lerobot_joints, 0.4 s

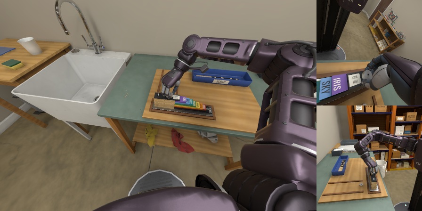R joints 109 47 -111 94 139 -73 -79, 448 -129 958, 0 0 -100, -42 91 0, 19, tips 12 23 104, 20 55 105, 5 55 105, -9 34 54, -18 33 49. Torso joints 589. Base. Camera 126 -16 1304, 61 -11 -79, -18 -98 0
{"j1.pos": 109.1, "j2.pos": 46.7, "j3.pos": -111.3, "j4.pos": 93.7, "j5.pos": 139.0, "j6.pos": -72.7, "j7.pos": -79.3, "grip.pos": 24, "thumb_x.pos": 12.2, "thumb_y.pos": 22.9, "thumb_z.pos": 104.2, "index_x.pos": 19.7, "index_y.pos": 55.0, "index_z.pos": 104.9, "middle_x.pos": 4.9, "middle_y.pos": 54.9, "middle_z.pos": 104.5, "ring_x.pos": -8.5, "ring_y.pos": 34.3, "ring_z.pos": 53.8, "little_x.pos": -17.7, "little_y.pos": 32.9, "little_z.pos": 48.8, "t1.pos": 589.5, "forward.pos": 0.0, "left.pos": 0.0, "turn_left.pos": 0.0}

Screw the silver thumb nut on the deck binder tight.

{"j1.pos": 124.2, "j2.pos": 55.1, "j3.pos": -127.1, "j4.pos": 114.6, "j5.pos": 118.6, "j6.pos": -40.7, "j7.pos": -24.1, "grip.pos": 5, "thumb_x.pos": 14.4, "thumb_y.pos": 37.1, "thumb_z.pos": 100.5, "index_x.pos": 18.8, "index_y.pos": 47.9, "index_z.pos": 103.1, "middle_x.pos": 4.7, "middle_y.pos": 48.9, "middle_z.pos": 102.6, "ring_x.pos": -8.5, "ring_y.pos": 34.2, "ring_z.pos": 51.3, "little_x.pos": -16.7, "little_y.pos": 32.9, "little_z.pos": 46.5, "t1.pos": 590.1, "forward.pos": 0.0, "left.pos": 0.1, "turn_left.pos": 0.0}
